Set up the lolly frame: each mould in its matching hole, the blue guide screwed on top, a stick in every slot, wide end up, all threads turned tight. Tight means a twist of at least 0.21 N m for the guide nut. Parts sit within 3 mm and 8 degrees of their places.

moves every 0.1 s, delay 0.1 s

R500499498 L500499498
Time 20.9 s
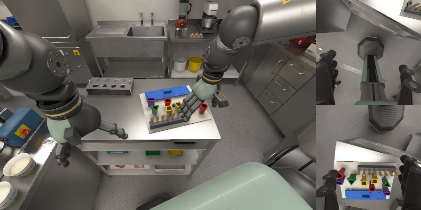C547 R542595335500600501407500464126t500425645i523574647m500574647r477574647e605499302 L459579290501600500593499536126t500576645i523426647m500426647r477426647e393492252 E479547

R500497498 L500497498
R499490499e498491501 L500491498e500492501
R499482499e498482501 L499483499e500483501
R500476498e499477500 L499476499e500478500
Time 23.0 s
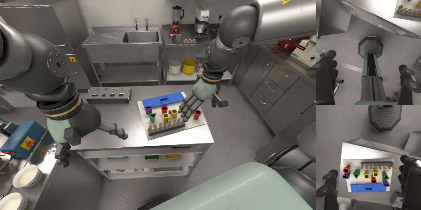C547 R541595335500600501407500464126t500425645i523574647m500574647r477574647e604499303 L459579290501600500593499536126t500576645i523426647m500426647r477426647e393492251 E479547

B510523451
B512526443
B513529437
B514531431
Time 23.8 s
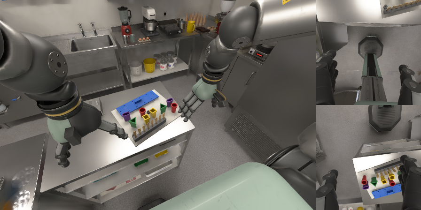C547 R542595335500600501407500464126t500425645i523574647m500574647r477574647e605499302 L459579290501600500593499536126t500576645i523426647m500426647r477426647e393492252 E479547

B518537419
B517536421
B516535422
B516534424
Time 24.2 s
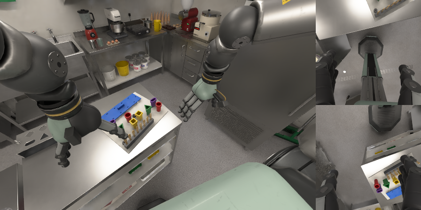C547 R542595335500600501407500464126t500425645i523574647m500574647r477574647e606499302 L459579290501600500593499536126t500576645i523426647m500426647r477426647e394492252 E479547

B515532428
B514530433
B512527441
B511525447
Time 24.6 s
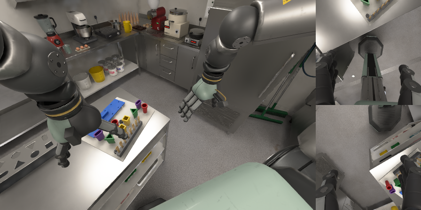C547 R542595335500600501407500464126t500425645i523574647m500574647r477574647e605499305 L459579290501600500593499536126t500576645i523426647m500426647r477426647e395492250 E479547

B509521454
B507517462
B505513471
B504509480
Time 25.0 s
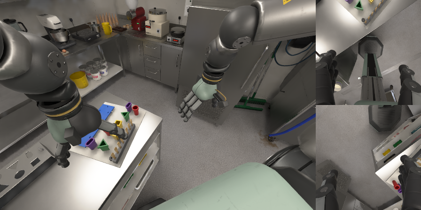C547 R542595335500600501407500464126t500425645i523574647m500574647r477574647e606499303 L459579289501600500593499536126t500576645i523426647m500426647r477426647e394492251 E479547

B502505490
hold
hold
hold
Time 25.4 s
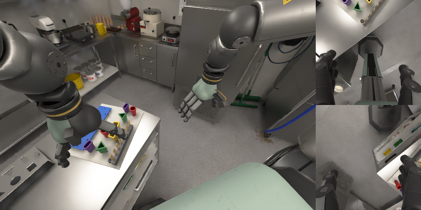C547 R542595335500600501407500464126t500425645i523574647m500574647r477574647e606499302 L459579289501600500593499536126t500576645i523426647m500426647r477426647e394492252 E479547

E508500
E531500
E564500
E597500
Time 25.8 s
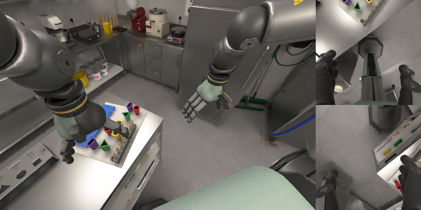C547 R553595330500600501403500475126t500425645i523574647m500574647r477574647e612499290 L466579294501600500597499526126t500576645i523426647m500426647r477426647e396492264 E485547

E619500
E625500
E614500
E588500
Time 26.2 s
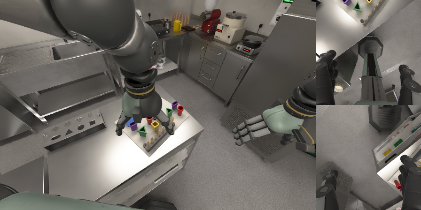C547 R591595297500600501402500520126t500425645i523574647m500574647r477574647e627499235 L497579302501600500598499481126t500576645i523426647m500426647r477426647e421492306 E511547

E553500
hold
hold
hold
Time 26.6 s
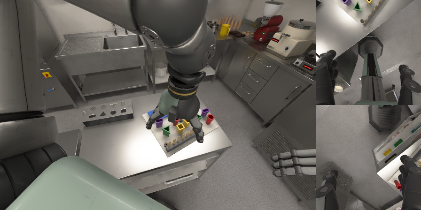C547 R603595274500600501410500543126t500425645i523574647m500574647r477574647e624499205 L513579301501600499591499458126t500576645i523426647m500426647r477426647e441492323 E525547

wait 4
Lr500495498
Lr500485492
Lr500481490
Lr500478486
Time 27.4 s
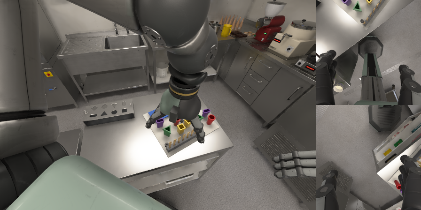C547 R604595273500600501410500543126t500425645i523574647m500574647r477574647e624499204 L514579301501600499591499458126t500576645i523426647m500426647r477418643e441492323 E525547

Lr500484489
Lr500490492
Lr500495496
hold
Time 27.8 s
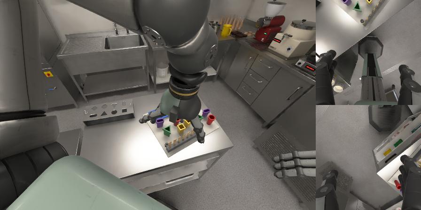C547 R604595273500600501410500543126t500425645i523574647m500574647r477574647e624499204 L514579301501600499591499458126t500576645i523426647m500426647r477399631e441492323 E525547

L498501501t500498500i500502500m500502500
L498509507500498500500t500494500i500506500m500506500
L498518514500495500500t500491500i500509500m500509500
L499528523500493500500t500490500i500510500m500510500
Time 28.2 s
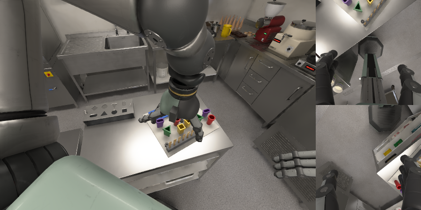C547 R604595273500600501410500543126t500425645i523574647m500574647r477574647e624499204 L514582304501600499591499460124t500572645i523430647m500430647r477397629e442493324 E525547

L499535529500492500500t500490500i500510500m500510500
L498538531501491501500t500492500i500511500m500511500
L498538530501491501500t500493500i500511500m500511500e507520515
L498538530501491500500t500494500i500511500m500511500e506521514
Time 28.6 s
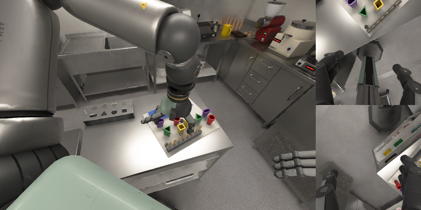C547 R604595273500600501410500543126t500425645i523574647m500574647r477574647e624499204 L514600317499600499596501473098t500560646i523445647m500445647r477397629e445504332 E525547

L498538530501491500500t500494500i500511500m500511500e505523515
L498538530501491500500t500493499i500511500m500511500e506525514
L498538530501491500500t500492499i500511500m500511500e506523512
L498539531501491500500t500491499i500510500m500510500e507525512
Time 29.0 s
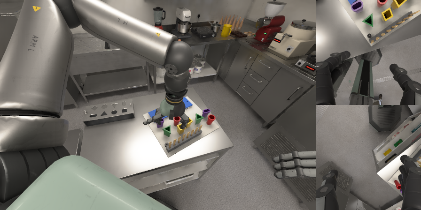C547 R604595273500600501410500543126t500425645i523574647m500574647r477574647e624499204 L514617331498600499599501487078t500553645i523457647m500457647r477397629e447514338 E525547

L499539531501491500500t500491500i500505500m500505500
L499539529501492500500t500490500i500504500m500504500
L498539528501492500500t500490500
L499538526501492500500t500501500
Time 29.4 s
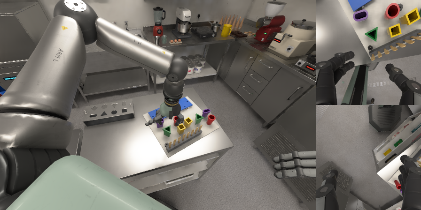C547 R604595273500600501410500543126t500425645i523574647m500574647r477574647e624499204 L513632343498600499600502498064t500545645i523463647m500463647r477397629e449523342 E525547

L499537523501493500500t500492500i500509499m500509499r500502501
L499534518501494500500t500499500i500501500m500501500r500500499
L499529513501496500500t500495500i500499500m500499500r500499499
L499522506
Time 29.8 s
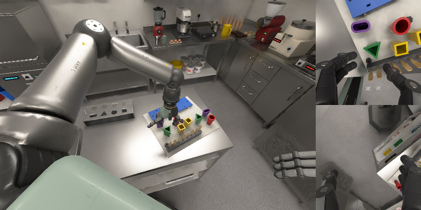C547 R604595273500600501410500543126t500425645i523574647m500574647r477574647e624499203 L513648353497600499600503508055t500540645i523467647m500467647r477399630e453534345 E525547

L499514501e505507501
hold
hold
L499499499500499500500
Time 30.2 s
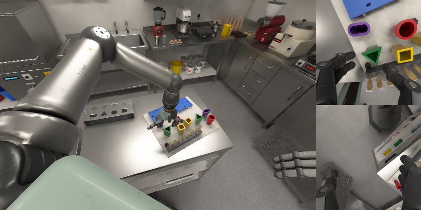C547 R604595273500600501410500543126t500425645i523574647m500574647r477574647e624499203 L513654354497600500600503509056t500538645i523465647m500465647r477397629e455538346 E525547

hold
hold
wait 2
L498499499
hold
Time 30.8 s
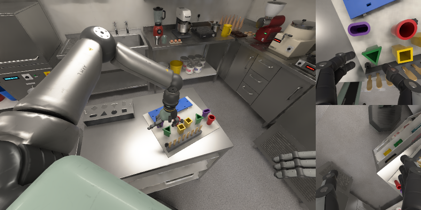C547 R604595273500600501410500543126t500425645i523574647m500574647r477574647e624499203 L513654354497600500599503510056t500538645i523464647m500464647r477397629e455538346 E525547

hold
L499500499
L501508499
L503517498t500498500i500502500m500502500
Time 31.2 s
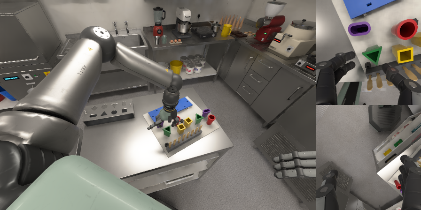C547 R604595273500600501410500543126t500425645i523574647m500574647r477574647e624499204 L514655354497600500599503510056t500538645i523464647m500464647r477397629e456539346 E525547

L504524498t500495500i500505500m500505500e508523502
L504525498e506527502
L501521499t500497500i500502500m500502500r500501501e505520501
L500513499t500493499i500505499m500505499r500504503e504512500
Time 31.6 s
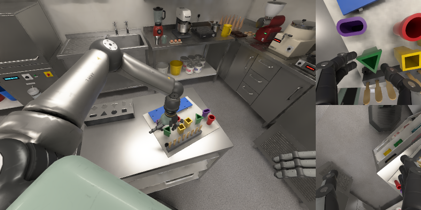C547 R604595273500600501410500543126t500425645i523574647m500574647r477574647e624499203 L515665354497600499599503510049t500535645i523468647m500468647r477397629e458547347 E525547

L499506499t500498500i500501500m500501500r500501500
Lr500499499
Lt500501500
Lt500498500i500502500m500502500
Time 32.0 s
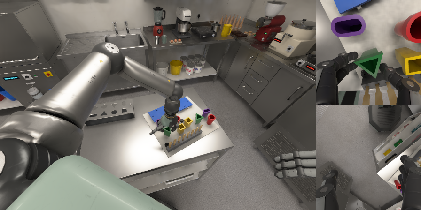C547 R604595273500600501410500543126t500425645i523574647m500574647r477574647e624499203 L515667354497600500599503510045t500532645i523470647m500470647r477397629e459549347 E525547

Lt500495500i500505500m500505500
hold
Lt500495500i500505500m500505500
Lt500495500i500505500m500505500
Lt500499500i500505500m500505500
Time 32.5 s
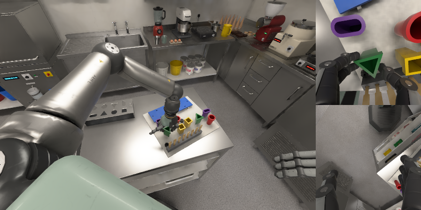C547 R604595273500600501410500543126t500425645i523574647m500574647r477574647e623499203 L515667354497600500599503510036t500528645i523474647m500474647r477397629e458549347 E525547

Li500505500m500501500
Li500506500
Li500506500m500499500
Li500507499
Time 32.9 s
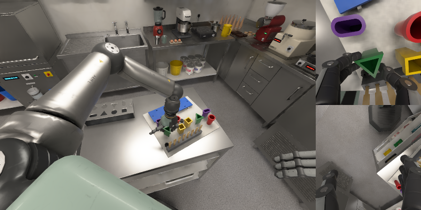C547 R604595273500600501410500543126t500425645i523574647m500574647r477574647e623499203 L515667354497600500599503510035t500529645i523477647m500476647r477397629e458549347 E525547

Li500508499
hold
Li500507499
Li500508499
hold
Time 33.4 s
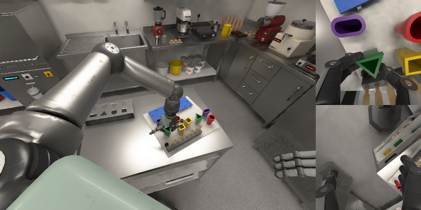C547 R604595273500600501410500543126t500425645i523574647m500574647r477574647e623499203 L515667354497600500599503510036t500529645i523481648m500475647r477397629e458549347 E525547

Li500508499
Li500509499
Lt500498499
Li500510498
Li500511498
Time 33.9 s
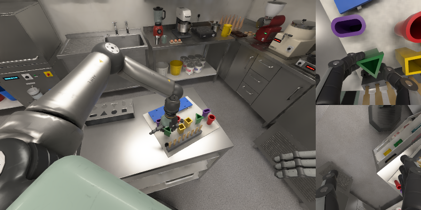C547 R604595273500600501410500543126t500425645i523574647m500574647r477574647e623499203 L515667354497600500599503510037t500530645i523484649m500475647r477397629e458549347 E525547

Lt500499500
Lt500497499i500506497m500502499
Lt500493498i500508496m500506498r500503503
Lt500488497i500511495m500508498r500506505
